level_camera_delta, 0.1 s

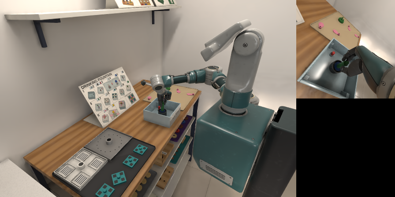R 74 578 974, 0 100 0, 48 0 88, 17, tips 16 31 125, 24 63 125, 5 63 126, -10 42 56, -22 42 51. Base. Camera 1565, -2 48 88, 100 3 0

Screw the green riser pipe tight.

R502500500500448500508t500496500i500504500m501505500r500499504l501499501 B500500500
